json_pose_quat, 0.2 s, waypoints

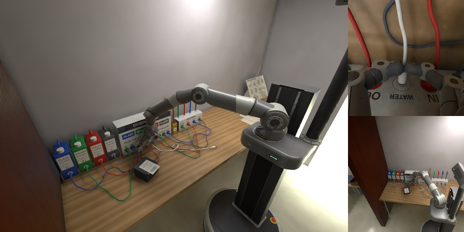R 445 -649 48, 2 -12 -99, 100 4 2, 0, tips 0 -16 159, 30 124 157, 0 8 161, -30 120 161. Base. Camera 875 264 841, -51 -71 -48, -81 59 -1
{"arm": {"position": [0.445, -0.649, 0.048], "rotation": [0.048, 0.693, 0.719, -0.034], "gripper": 0.000, "thumb": [0.000, -0.016, 0.159], "index": [0.030, 0.124, 0.157], "middle": [0.000, 0.008, 0.161], "ring": [-0.030, 0.120, 0.161]}, "base": [0.000, 0.000, 0.000]}

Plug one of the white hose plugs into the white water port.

{"arm": {"position": [0.446, -0.664, 0.056], "rotation": [0.058, 0.689, 0.721, -0.043], "thumb": [0.000, -0.005, 0.152], "index": [0.030, 0.127, 0.155], "middle": [0.000, -0.009, 0.151], "ring": [-0.030, 0.127, 0.155]}}
